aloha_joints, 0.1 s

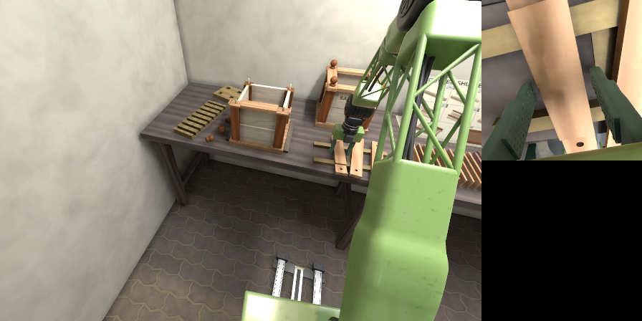R joints 8 43 108 1 29 -6, 822 -111 27, 0 0 -100, -4 -100 0, 61. Torso joints 560. Base. Camera 20 208 723, 69 12 -71, 17 -99 0
[0.146, 0.758, 1.881, 0.009, 0.504, -0.112, 0.59, 0.560, 0.000, 0.000, 0.000]

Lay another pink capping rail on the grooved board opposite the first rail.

[0.146, 0.762, 1.882, 0.009, 0.497, -0.112, 0.59, 0.560, 0.000, 0.000, 0.000]
